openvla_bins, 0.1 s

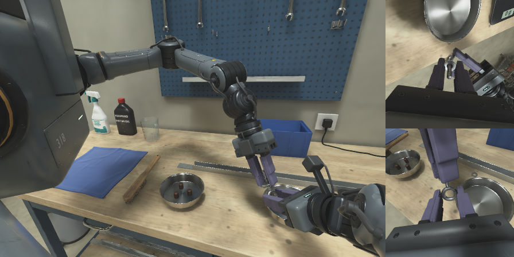R 206 173 456, -26 17 95, 91 -28 30, 31. L 189 131 467, 32 95 -7, 65 -27 -71, 23. Base. Camera 452, -5 -92 -38

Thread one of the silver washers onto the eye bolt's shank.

128 128 128 128 128 128 4 130 132 128 128 128 128 0 128 128 128
